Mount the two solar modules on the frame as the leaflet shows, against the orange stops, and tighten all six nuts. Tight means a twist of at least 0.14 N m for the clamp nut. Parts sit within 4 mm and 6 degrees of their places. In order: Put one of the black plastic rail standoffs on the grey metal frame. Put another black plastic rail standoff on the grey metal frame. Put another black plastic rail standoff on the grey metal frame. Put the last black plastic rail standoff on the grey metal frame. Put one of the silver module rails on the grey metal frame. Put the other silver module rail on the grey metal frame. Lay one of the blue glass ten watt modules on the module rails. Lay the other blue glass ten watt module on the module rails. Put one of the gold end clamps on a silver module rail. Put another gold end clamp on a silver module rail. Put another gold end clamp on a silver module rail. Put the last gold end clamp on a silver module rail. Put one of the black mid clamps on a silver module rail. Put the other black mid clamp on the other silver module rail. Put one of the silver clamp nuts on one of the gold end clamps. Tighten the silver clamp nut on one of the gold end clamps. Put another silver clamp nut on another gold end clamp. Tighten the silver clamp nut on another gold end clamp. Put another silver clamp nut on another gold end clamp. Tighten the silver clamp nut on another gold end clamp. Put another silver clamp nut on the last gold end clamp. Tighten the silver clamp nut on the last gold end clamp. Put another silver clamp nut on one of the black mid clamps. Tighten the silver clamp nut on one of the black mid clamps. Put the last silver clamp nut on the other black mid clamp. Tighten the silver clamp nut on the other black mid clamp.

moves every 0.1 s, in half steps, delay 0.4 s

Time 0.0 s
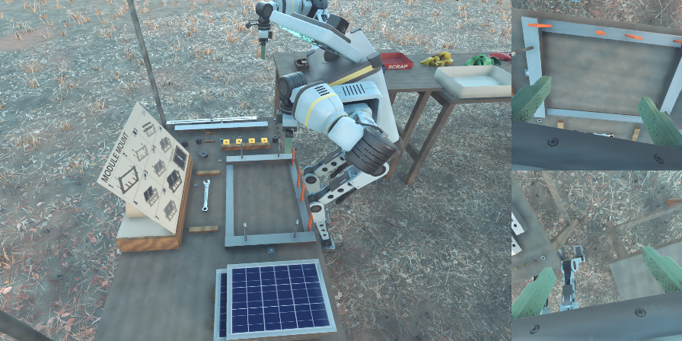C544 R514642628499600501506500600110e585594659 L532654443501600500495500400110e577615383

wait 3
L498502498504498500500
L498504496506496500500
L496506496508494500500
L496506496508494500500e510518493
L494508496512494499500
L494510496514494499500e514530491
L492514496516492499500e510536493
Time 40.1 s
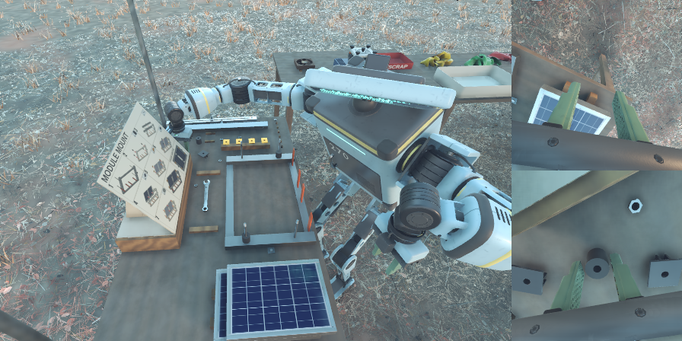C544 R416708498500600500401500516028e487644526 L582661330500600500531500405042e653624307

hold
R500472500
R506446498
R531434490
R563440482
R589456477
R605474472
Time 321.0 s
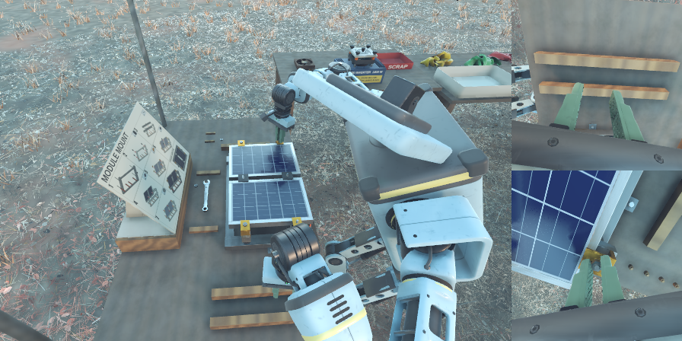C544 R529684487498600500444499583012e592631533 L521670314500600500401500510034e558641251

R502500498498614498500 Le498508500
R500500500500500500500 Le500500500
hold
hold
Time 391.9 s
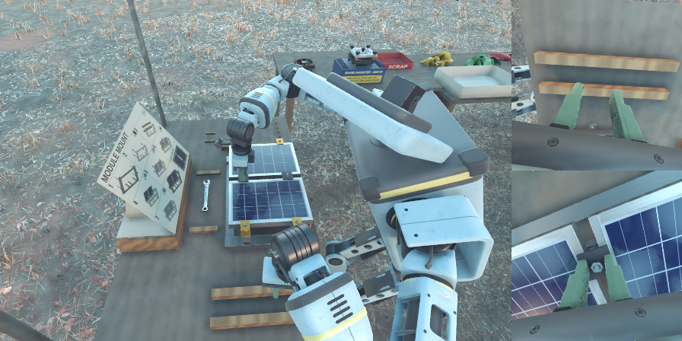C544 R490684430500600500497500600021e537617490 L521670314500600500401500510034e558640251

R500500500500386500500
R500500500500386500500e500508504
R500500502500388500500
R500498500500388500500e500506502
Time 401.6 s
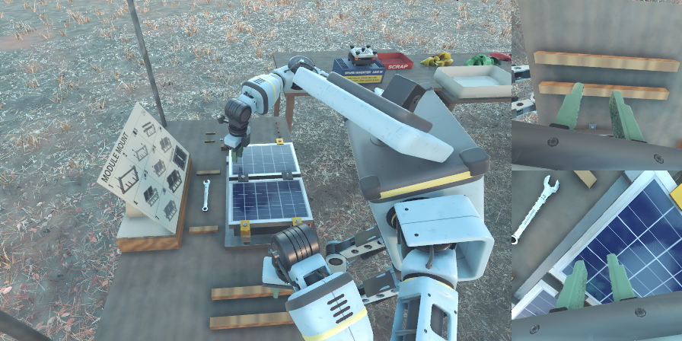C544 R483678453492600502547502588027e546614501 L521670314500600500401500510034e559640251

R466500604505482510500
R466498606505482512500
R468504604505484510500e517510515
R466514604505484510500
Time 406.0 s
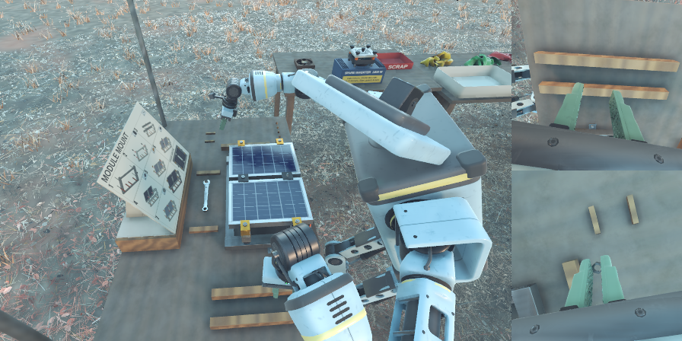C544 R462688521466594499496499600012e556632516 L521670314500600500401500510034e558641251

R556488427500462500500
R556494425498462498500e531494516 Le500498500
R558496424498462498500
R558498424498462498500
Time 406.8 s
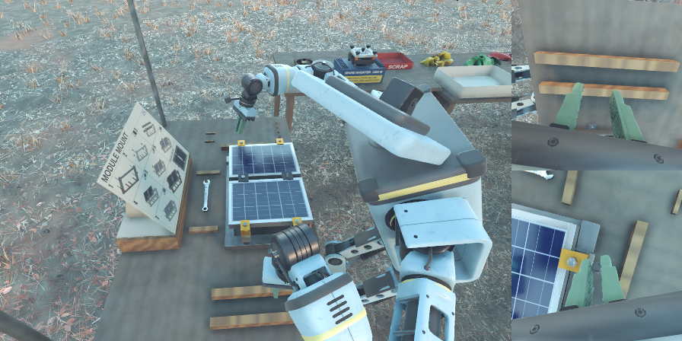C544 R485676491471594483447499585012e573627526 L521670314500600500401500510034e558641251

R558496426500462500500e504492500
R560496426500462500500
R558494426500462498500
R558494426500462498500
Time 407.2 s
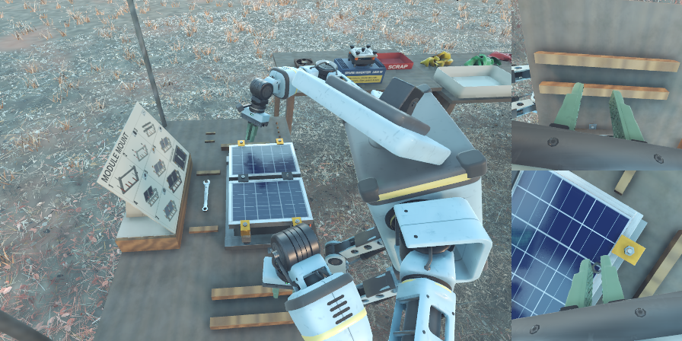C544 R497675476477594475425499566012e576627527 L521670314500600500401500510034e558641251

R558496428500462500500
R560496428498464500500
R560496428498464498500e475488485
R558496428500462498500e469486484
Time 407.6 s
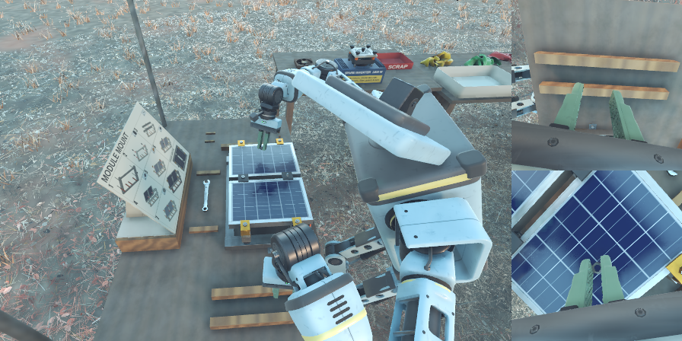C544 R510674460485594471410499543012e576626527 L521670314500600500401500510034e558641251

R558494428500462500500e465484478
R554498433500466500500
R539508454498476500500
R521518477498486500500
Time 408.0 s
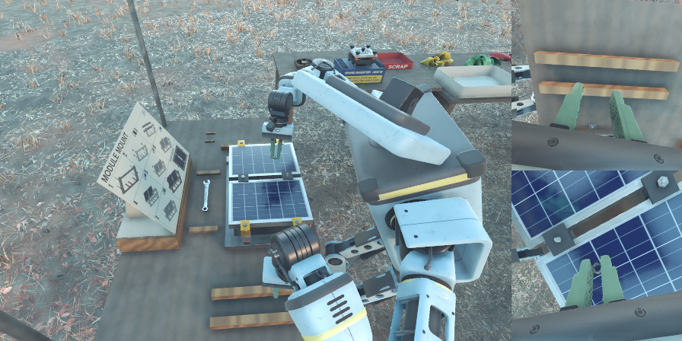C544 R523674444494595468401499516012e572625525 L521670314500600500401500510034e558641251

R508516492
hold
hold
hold
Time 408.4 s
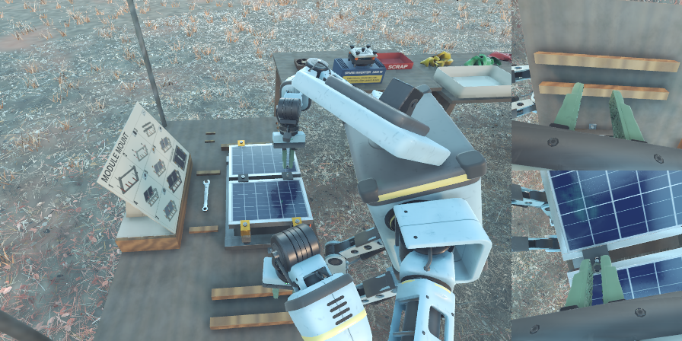C544 R533674432501594467400499495012e564623520 L521670314500600500401500510034e558641251

R498502502
R498506502
R498510500
R500512500500502498500
R500512500
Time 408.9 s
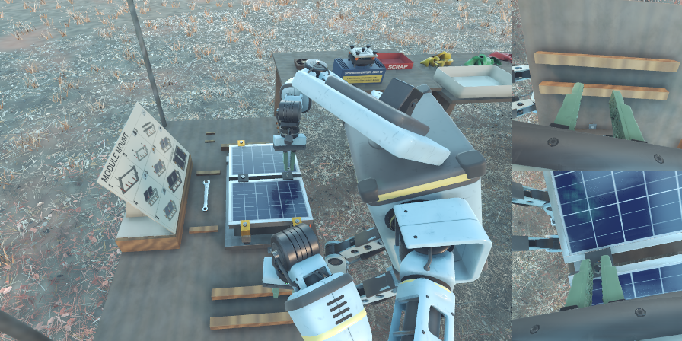C544 R533676431501594467400499493012e564624520 L521670314500600500401500510034e558641251

R498510500
R498510500
R500510500
R500512500
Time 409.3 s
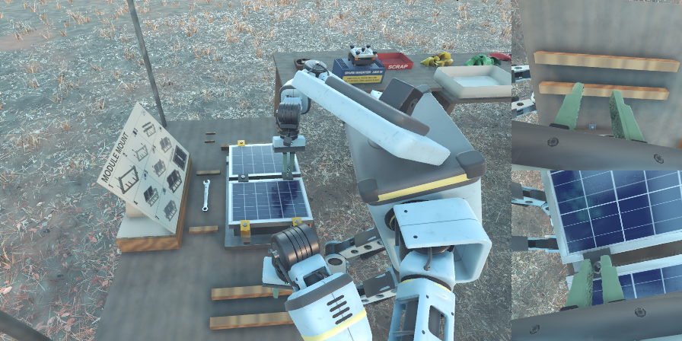C544 R533678432502594467400500494012e563624520 L521670314500600500401500510034e558641251

R500512500
R500510500
R500510500
R500508500
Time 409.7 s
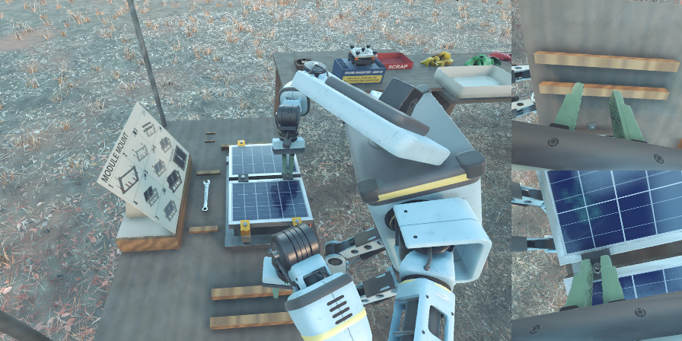C544 R533680432502594467400500494012e563626520 L521670314500600500401500510034e558641251

hold
R500500500
hold
hold
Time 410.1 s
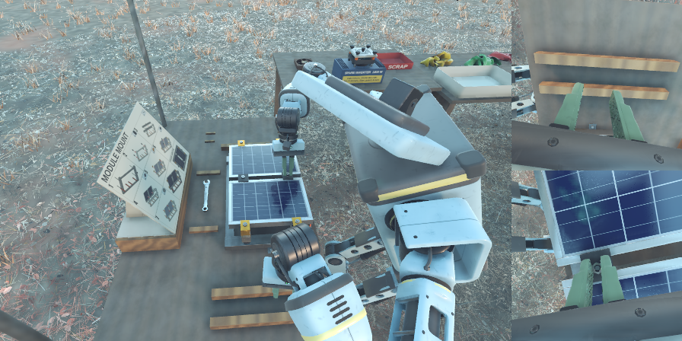C544 R533682432501594467400499494012e563627520 L521670314500600500401500510034e558641251

hold
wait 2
R500500500500500500510
R500500500500500500509
hold
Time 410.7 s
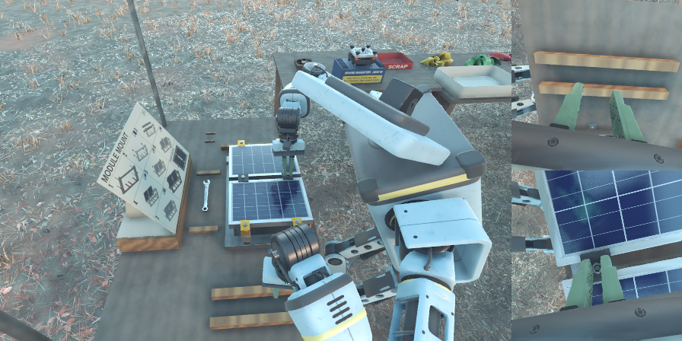C544 R533682432501594467400499494012e563627520 L521670314500600500401500510034e558641251

hold
R500500502506500500500
R500502504518500501500
R500504502528500502500
R500504502532500502500
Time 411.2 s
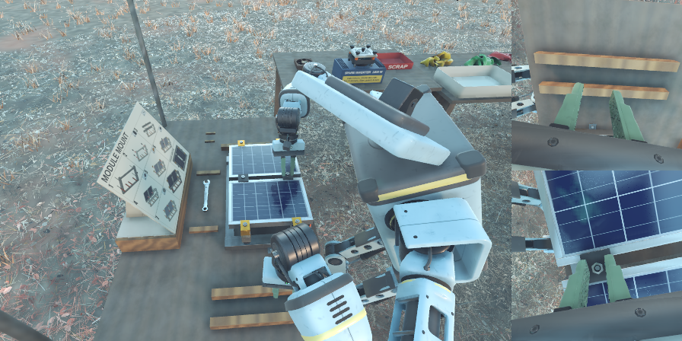C544 R533682432501594467400499494021e563627520 L521670314500600500401500510034e558641251

R500504504530500502500
R500502504528500502500
R500502504522500501500
R500500502512500501500
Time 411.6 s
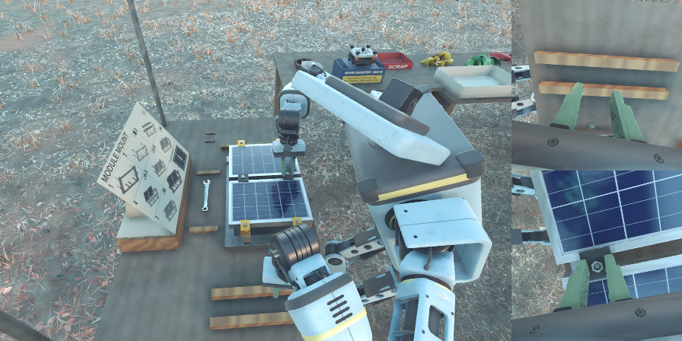C544 R533682432501598478400499494021e558624516 L521670314500600500401500510034e558641251

hold
R500500500
hold
R500502498500520498486
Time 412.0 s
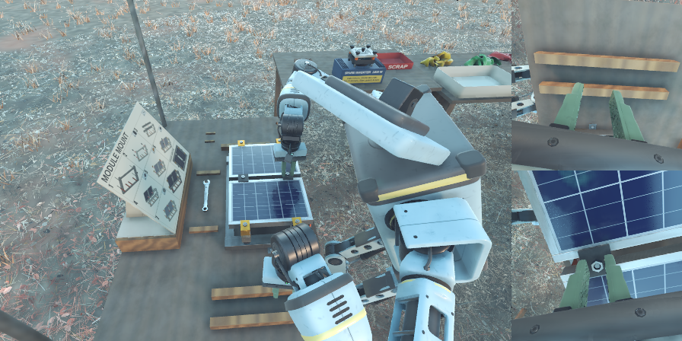C544 R533683433499600498400499494021e550619508 L521670314500600500401500510034e558641251

R500502500500558498500e502490500
R500500500500590500500
R500500500500602500500
R500500500500602500500e502488498
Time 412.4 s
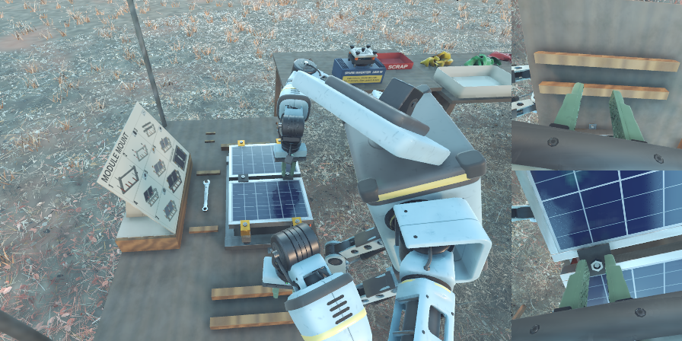C544 R533683433499600500400499494021e550619508 L521670314500600500401500510034e558641251

R500500500500602500500
R500500500502602500500
R500500500500602500500e502488498
R500500500500602500500
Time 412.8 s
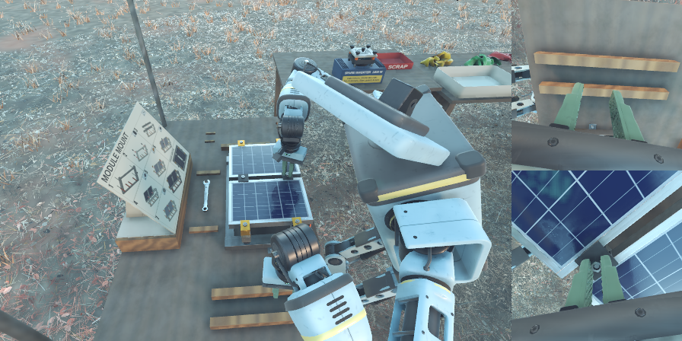C544 R533683433499600499413500549012e550617507 L521670314500600500401500510034e558641251

R500500502500602500500
R500500502500602498500e504488500
R500500502500602498500
R500500502502602500500
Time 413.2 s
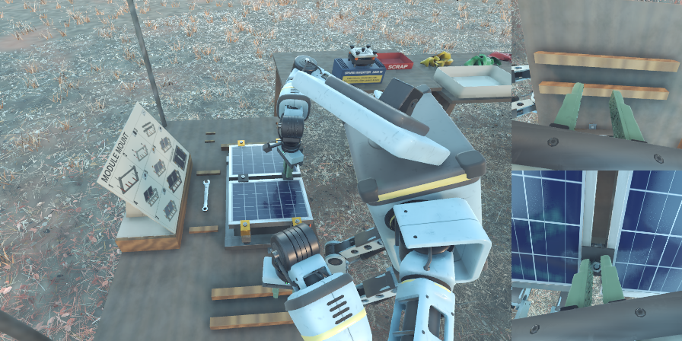C544 R533683433499600500470500595012e550615507 L521670314500600500401500510034e558641251

R500500502502602500500e502484496
R500500502500602500500
R500500502500602500500
R500500502502584498500
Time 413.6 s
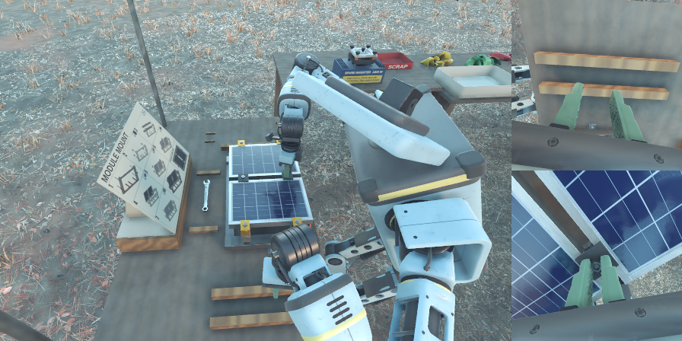C544 R533683433499600499543501590012e551613506 L521670314500600500401500510034e558641251

R500500502502544498500e500490496
R500500502500514500500
hold
hold
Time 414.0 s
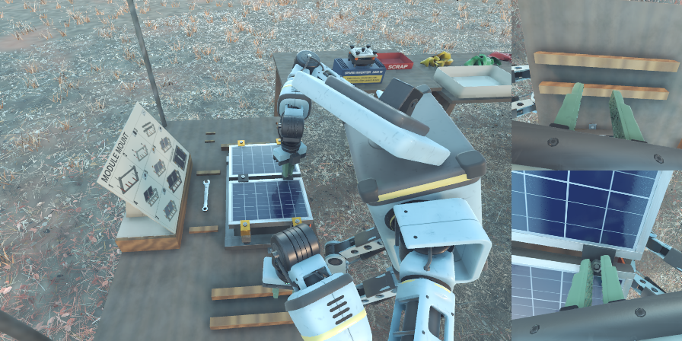C544 R533683433499600499593501536012e551610506 L521670314500600500401500510034e558641251

R500500502500452500510
R500500502500406500509
R500500502500386500500e498510502
R500500500500386500500
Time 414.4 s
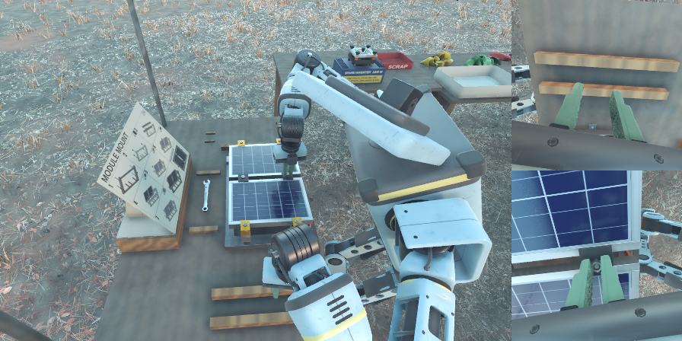C544 R533683433499600499599501516012e551609505 L521670314500600500401500510034e558641251

R500500498500386500500
R500500500500388500500e498510502
R500500500500388500500
R500500500500386500500
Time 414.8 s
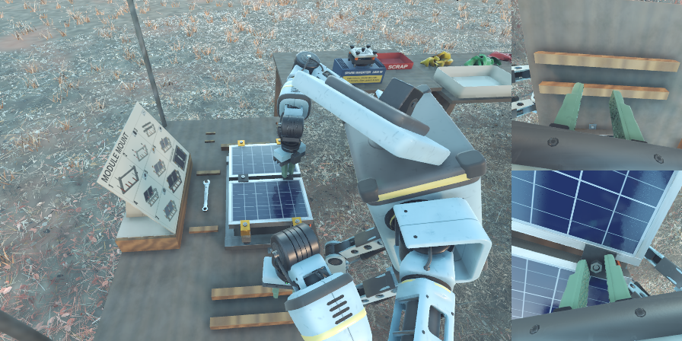C544 R533683433499600499576501565021e551611506 L521670314500600500401500510034e558641251

R500500500500386500500e498512504
R500500500498388500500
R500500500500388500500e498508502
R500500500500388500500
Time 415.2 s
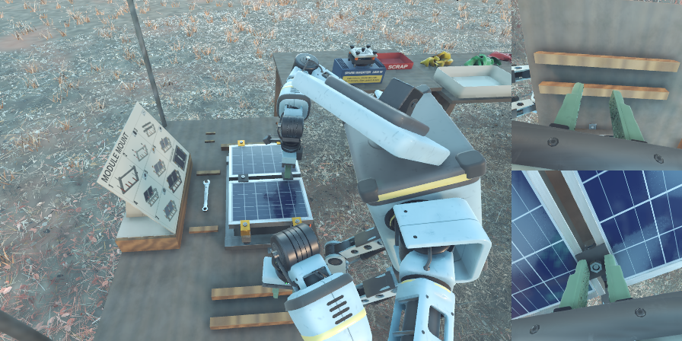C544 R533683433499600500504500600021e550614506 L521670314500600500401500510034e558641251

R500500498500386500500e498504502
R500502500500388500500
R500500500500388500500
R500500500498386500500e500512504
